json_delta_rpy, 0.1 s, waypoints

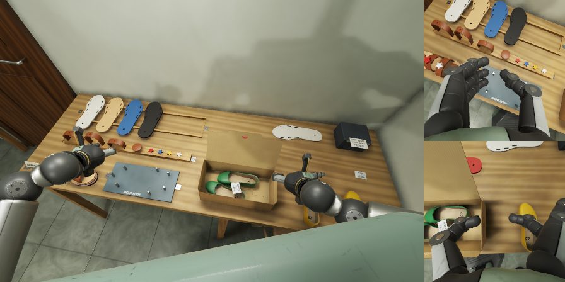R 368 -341 958, 55 -20 -81, -31 -95 2, 47, tips 0 -33 129, 23 103 129, 0 32 131, -23 103 129. L 552 303 1019, 67 -2 -75, -2 -100 1, 20, tips 0 20 145, 23 -18 147, 0 -18 147, -23 -18 147. Base. Head -10 56. Camera 123 -13 1630, 55 -10 -83, -17 -99 0

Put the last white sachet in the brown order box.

{"right": {"position": {"x": -2.6, "y": -52.5, "z": -2.4}, "rotation": {"roll": 0.8, "pitch": -0.5, "yaw": -4.3}, "thumb": {"thumb_x": 0.0, "thumb_y": -0.1, "thumb_z": -0.1}, "index": {"index_x": 0.0, "index_y": -0.9, "index_z": 0.7}, "middle": {"middle_x": 0.0, "middle_y": 0.2, "middle_z": 0.0}, "ring": {"ring_x": 0.0, "ring_y": -0.4, "ring_z": 0.3}}, "left": {"position": {"x": 0.0, "y": 0.2, "z": -0.1}, "thumb": {"thumb_x": 0.0, "thumb_y": 0.1, "thumb_z": -0.7}, "index": {"index_x": 0.0, "index_y": -0.1, "index_z": 0.0}, "middle": {"middle_x": 0.0, "middle_y": -0.1, "middle_z": 0.0}, "ring": {"ring_x": 0.0, "ring_y": -0.1, "ring_z": 0.0}}, "base": {"forward": 0.2, "left": -0.1, "turn_left": 0.0}, "head": {"pan": 0.7, "tilt": -0.4}}
